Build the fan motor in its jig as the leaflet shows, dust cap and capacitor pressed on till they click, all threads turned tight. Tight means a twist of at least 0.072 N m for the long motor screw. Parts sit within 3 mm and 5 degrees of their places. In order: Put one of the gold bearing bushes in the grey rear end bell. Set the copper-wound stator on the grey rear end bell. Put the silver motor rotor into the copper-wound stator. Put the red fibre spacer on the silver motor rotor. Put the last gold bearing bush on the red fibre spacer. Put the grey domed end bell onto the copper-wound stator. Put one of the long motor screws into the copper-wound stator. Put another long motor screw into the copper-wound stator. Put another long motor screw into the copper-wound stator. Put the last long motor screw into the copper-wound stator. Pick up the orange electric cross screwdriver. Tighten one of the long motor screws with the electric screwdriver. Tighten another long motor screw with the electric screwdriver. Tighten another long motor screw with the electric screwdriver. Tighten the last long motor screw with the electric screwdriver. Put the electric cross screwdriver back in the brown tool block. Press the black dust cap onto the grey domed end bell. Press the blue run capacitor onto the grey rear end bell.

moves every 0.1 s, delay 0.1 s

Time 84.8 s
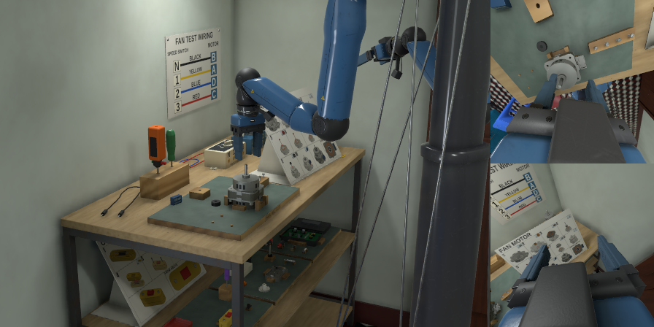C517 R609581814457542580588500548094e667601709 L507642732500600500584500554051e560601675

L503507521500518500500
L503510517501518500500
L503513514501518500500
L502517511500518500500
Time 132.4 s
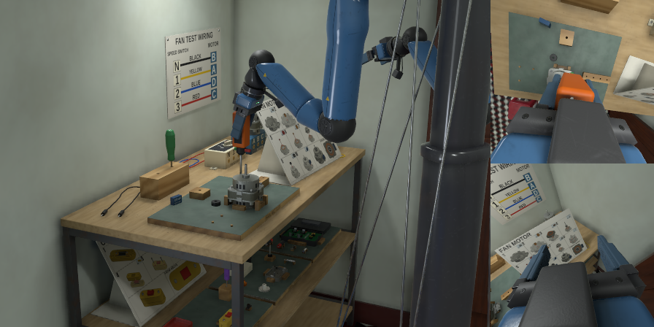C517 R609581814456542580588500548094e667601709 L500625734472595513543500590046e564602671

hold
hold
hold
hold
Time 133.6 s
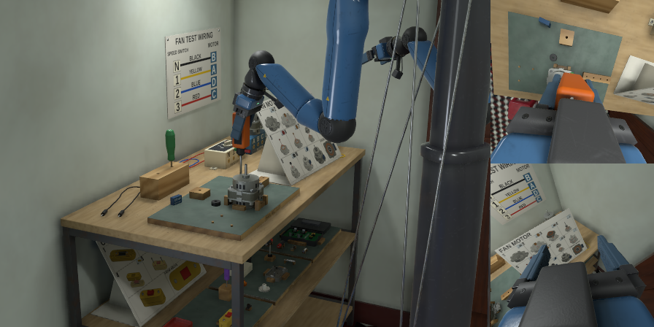C517 R609581814456542580588500548094e667601709 L500626734472595513543500590046e564602671

L499508500500500500500
hold
hold
hold
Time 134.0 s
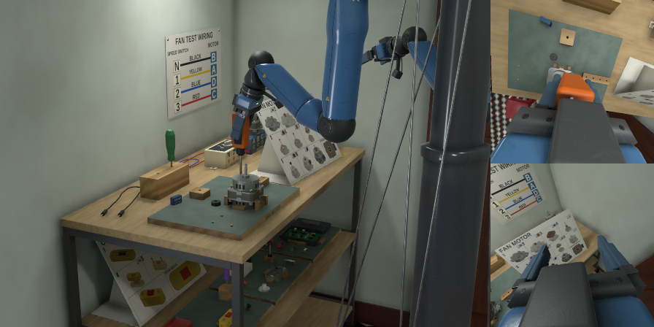C517 R609581814456542580588500548094e667601709 L499626734472595513541500591046e564602671

hold
hold
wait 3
L499504501500499500500
L499501500500496500500
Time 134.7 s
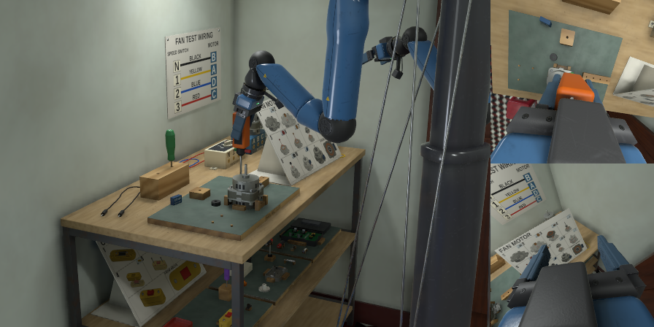C517 R609581814456542580588500548094e667601709 L500626734471595513541500591046e564602671

L499497500500496500500
L500493500
L501488500
L502488500
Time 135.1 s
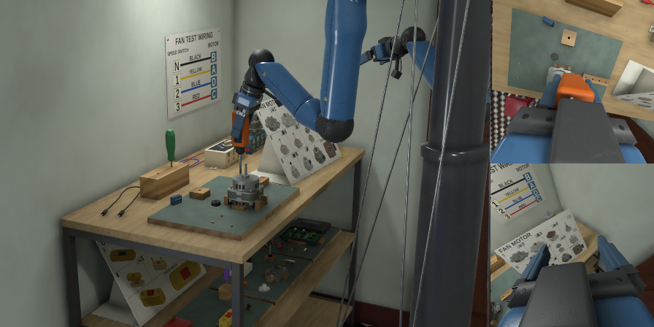C517 R608581814457542580588500548094e667601709 L499624734471595512537500593046e564602672

L501492500
hold
hold
hold
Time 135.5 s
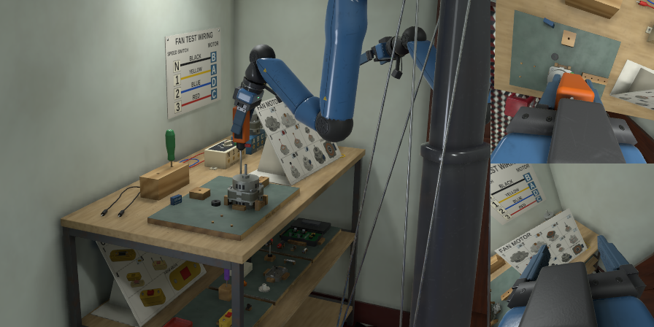C517 R609581814457542580588500548094e667601709 L500621734471595512537500593046e563601673

hold
hold
hold
L512499502500501500500
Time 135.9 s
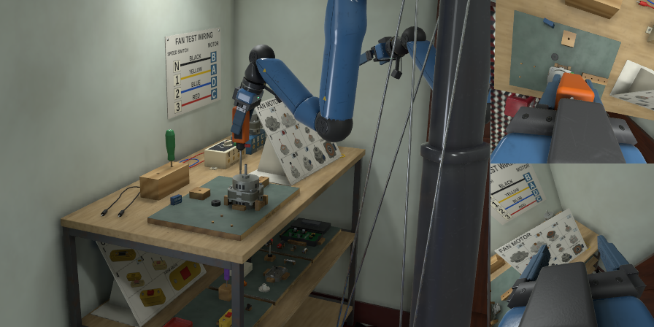C517 R609581814457542580588500548094e667601709 L499622734471595512537500593046e563601673

L523500503500502500500
L528500496500503500500
L528500488500503499500
L522500482500503499500
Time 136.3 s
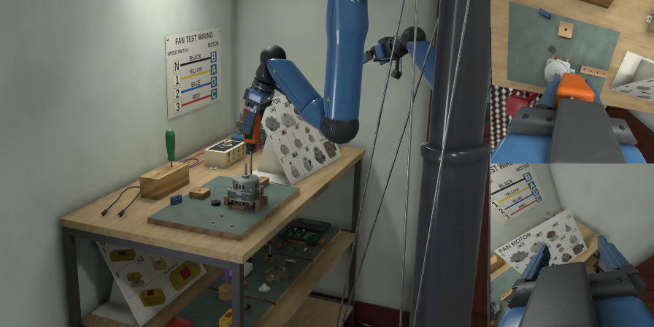C517 R609581814457542580588500548094e667601709 L509622733471595513541500591046e566602668

L514501480
L507503487500501500500
L502505496
L500507500
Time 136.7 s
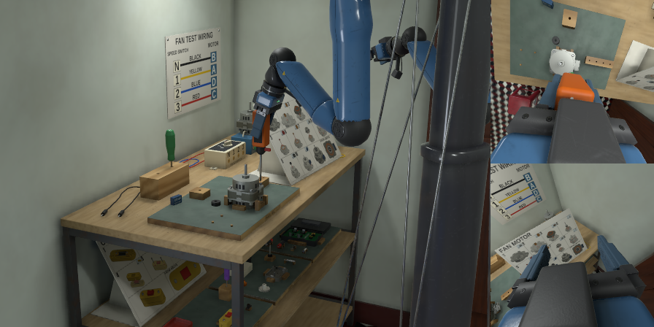C517 R609581814457542580588500548094e667601709 L515623727472595513543500590046e572601660

L500508501
L500508501
L500512500
hold
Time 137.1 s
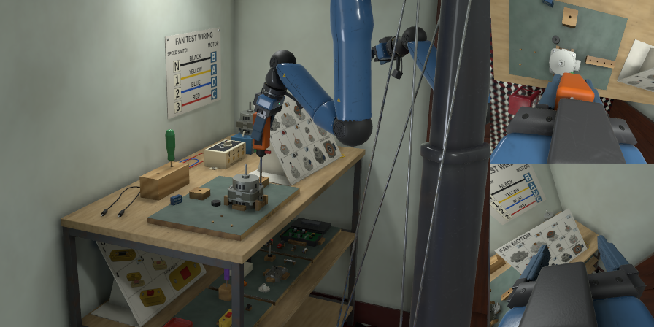C517 R609581814456542580588500548094e667600709 L515625727472595513543501590046e573601659

hold
hold
hold
L498512501
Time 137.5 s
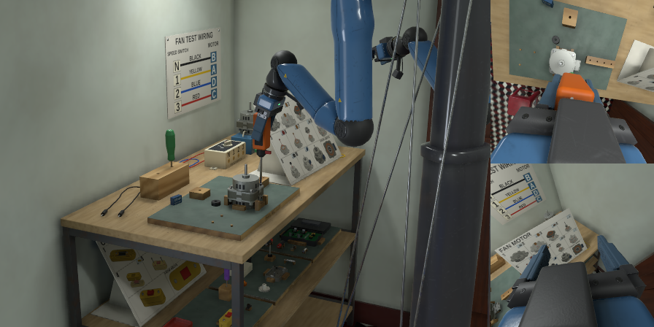C517 R609581814456542580588500548094e667600709 L515625727471595513543500590046e573601659

hold
hold
hold
hold
